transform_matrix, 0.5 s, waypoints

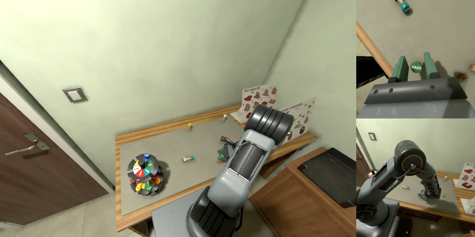R 312 -266 83, 34 54 -77, 85 -52 1, 38. Base. Camera 18 136 764, 70 -27 -66, -37 -93 0
matrix: 0.398 0.852 0.340 0.312 0.660 -0.523 0.538 -0.266 0.637 0.010 -0.771 0.083; gripper: 0.038
base: 0.000 0.000 0.000

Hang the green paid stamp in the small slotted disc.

matrix: 0.398 0.852 0.340 0.312 0.661 -0.523 0.538 -0.266 0.636 0.010 -0.771 0.083; gripper: 0.000
